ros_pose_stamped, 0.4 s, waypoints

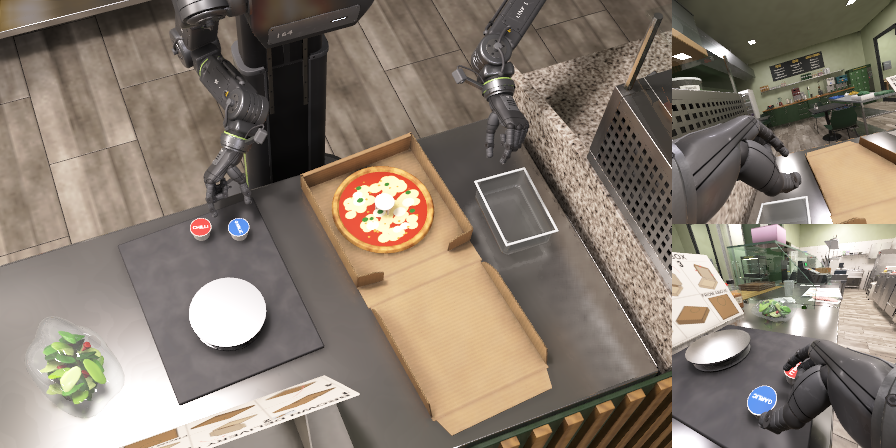R 345 -261 76, 66 5 -75, 8 -100 1, 40, tips 13 3 104, 13 76 105, 5 37 62, -8 34 56, -18 33 50. L 502 240 218, 53 -40 -75, -85 -24 -47, 14, tips 13 -21 105, 13 -58 106, 5 -37 62, -8 -34 55, -18 -33 50. Base. Camera 1406 -475 1736, -48 20 -85, 36 93 2
right_pose: {position: {x: 0.3451, y: -0.2614, z: 0.0761}, orientation: {x: -0.933, y: -0.041, z: -0.356, w: 0.012}}
right_gripper: {position: 0.0403}
right_thumb: {thumb_x: 0.0128, thumb_y: 0.0032, thumb_z: 0.1043}
right_index: {index_x: 0.0129, index_y: 0.0755, index_z: 0.1052}
right_middle: {middle_x: 0.0054, middle_y: 0.0368, middle_z: 0.0622}
right_ring: {ring_x: -0.0084, ring_y: 0.0337, ring_z: 0.0556}
right_little: {little_x: -0.0179, little_y: 0.0329, little_z: 0.0503}
left_pose: {position: {x: 0.5025, y: 0.2399, z: 0.2179}, orientation: {x: -0.703, y: 0.615, z: -0.356, w: 0.024}}
left_gripper: {position: 0.0141}
left_thumb: {thumb_x: 0.0129, thumb_y: -0.0210, thumb_z: 0.1045}
left_index: {index_x: 0.0127, index_y: -0.0584, index_z: 0.1057}
left_middle: {middle_x: 0.0054, middle_y: -0.0369, middle_z: 0.0624}
left_ring: {ring_x: -0.0084, ring_y: -0.0338, ring_z: 0.0554}
left_little: {little_x: -0.0180, little_y: -0.0332, little_z: 0.0496}
base: {forward: 0.0000, left: 0.0000, turn_left: 0.000}

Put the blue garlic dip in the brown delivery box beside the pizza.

right_pose: {position: {x: 0.3744, y: -0.2565, z: 0.0365}, orientation: {x: -0.933, y: -0.041, z: -0.356, w: 0.012}}
right_gripper: {position: 0.0400}
right_index: {index_x: 0.0129, index_y: 0.0756, index_z: 0.1052}
right_middle: {middle_x: 0.0054, middle_y: 0.0361, middle_z: 0.0628}
right_ring: {ring_x: -0.0084, ring_y: 0.0337, ring_z: 0.0558}
right_little: {little_x: -0.0177, little_y: 0.0329, little_z: 0.0504}
left_pose: {position: {x: 0.5028, y: 0.2400, z: 0.2179}, orientation: {x: -0.704, y: 0.614, z: -0.356, w: 0.024}}
left_gripper: {position: 0.0142}
left_thumb: {thumb_x: 0.0122, thumb_y: -0.0205, thumb_z: 0.1047}
left_index: {index_x: 0.0126, index_y: -0.0581, index_z: 0.1057}
left_middle: {middle_x: 0.0053, middle_y: -0.0369, middle_z: 0.0625}
left_ring: {ring_x: -0.0085, ring_y: -0.0340, ring_z: 0.0555}
left_little: {little_x: -0.0178, little_y: -0.0332, little_z: 0.0497}
base: {forward: 0.0001, left: -0.0001, turn_left: 0.000}
